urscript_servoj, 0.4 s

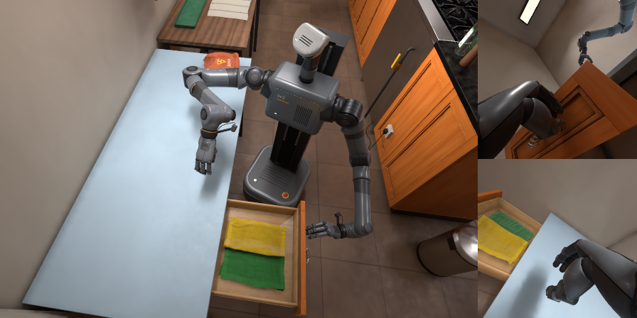R joints 49 78 -34 131 68 -77 51, 540 -183 959, -1 0 -100, 98 22 -1, 39, tips 16 19 124, 26 75 125, 6 75 125, -15 75 121. L joints -8 31 14 81 140 -75 -103, 488 299 706, 57 -73 -37, -22 30 -93, 11, tips 17 -33 123, 25 -61 125, 6 -60 125, -14 -61 121. Torso joints 514. Base. Camera 956 167 1841, -48 -25 -84, -49 87 2
servoj([0.8621, 1.3536, -0.5975, 2.2870, 1.1832, -1.3523, 0.8898]) # right
rq_move(152) # right
set_thumb([0.016, 0.019, 0.124]) # right
set_index([0.026, 0.075, 0.125]) # right
set_middle([0.006, 0.075, 0.125]) # right
set_ring([-0.015, 0.075, 0.121]) # right
servoj([-0.1321, 0.5366, 0.2479, 1.4075, 2.4436, -1.3036, -1.8003]) # left
rq_move(227) # left
set_thumb([0.017, -0.033, 0.123]) # left
set_index([0.025, -0.061, 0.125]) # left
set_middle([0.006, -0.060, 0.125]) # left
set_ring([-0.014, -0.061, 0.121]) # left
set_torso([0.514])
set_base([0.000, 0.000, 0.0000])

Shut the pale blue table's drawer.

rq_move(153) # right
set_index([0.026, 0.074, 0.125]) # right
set_middle([0.006, 0.074, 0.125]) # right
set_ring([-0.016, 0.075, 0.121]) # right
servoj([-0.1257, 0.5169, 0.2300, 1.4270, 2.4257, -1.2749, -1.8009]) # left
rq_move(225) # left
set_index([0.025, -0.061, 0.124]) # left
set_middle([0.006, -0.061, 0.124]) # left
set_ring([-0.014, -0.062, 0.121]) # left
set_base([0.000, 0.000, 0.0001])
